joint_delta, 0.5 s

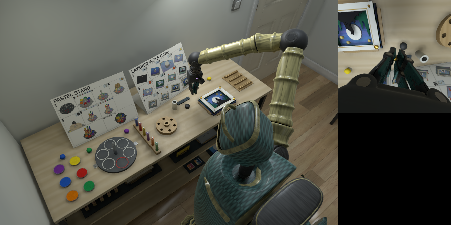R joints 146 42 25 111 -57 -62 59, 682 -316 135, 0 0 -100, 36 93 0, 8. Torso joints 542. Base. Camera -148 486 1257, 52 -39 -76, -59 -80 0

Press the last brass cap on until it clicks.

R597616392644387511484498 B500500500
